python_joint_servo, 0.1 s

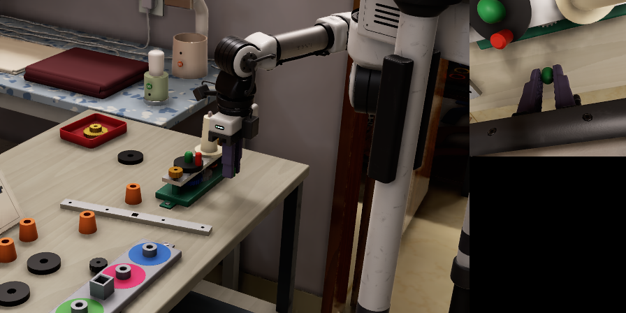R joints 64 90 -95 144 -95 87 63, 530 43 56, 1 1 -100, 29 -96 0, 15. Torso joints 623. Base. Camera -397 1015 716, 62 -66 -43, -71 -70 4
arm.servo_j([1.108, 1.564, -1.655, 2.508, -1.652, 1.519, 1.108])
arm.gripper.move(0.015)
torso.move(0.623)
base.move(0.000, 0.000, 0.000)

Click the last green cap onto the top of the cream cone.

arm.servo_j([1.113, 1.622, -1.497, 2.504, -1.487, 1.568, 1.099])
arm.gripper.move(0.000)
